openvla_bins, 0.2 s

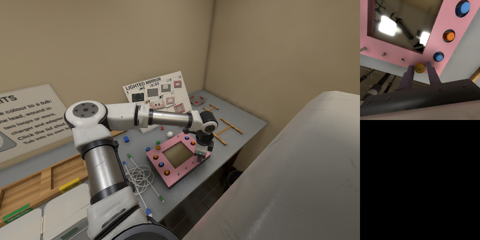R 99 176 599, 0 75 66, 33 -62 71, 32. Base. Head -38 40. Camera 575, 0 -76 -65

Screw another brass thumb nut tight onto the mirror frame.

128 128 128 128 123 124 40 128 128 128 128 128
